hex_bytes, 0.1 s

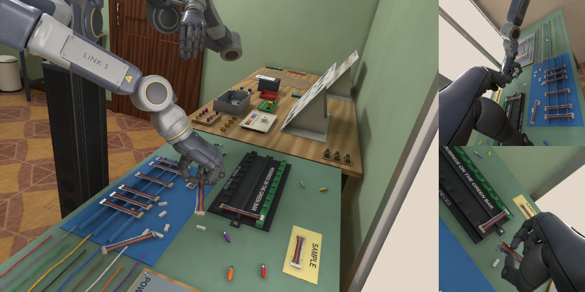R 7 387 581, 1 100 0, 100 -1 4, 3, tips 18 33 107, 18 58 108, 6 45 63, -10 43 56, -22 42 51. L -81 172 934, 1 97 -26, -6 26 96, 96, tips 15 12 123, 21 -106 124, 4 -106 125, -13 -107 122, -28 -104 102. Base. Camera 490, 5 44 90, 99 -12 0

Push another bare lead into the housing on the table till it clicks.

8A67898CA7F980B824FFF800800800800800800800800800800800800800800800800800800800800800000800800800800800800800800800800800800800800800800800800
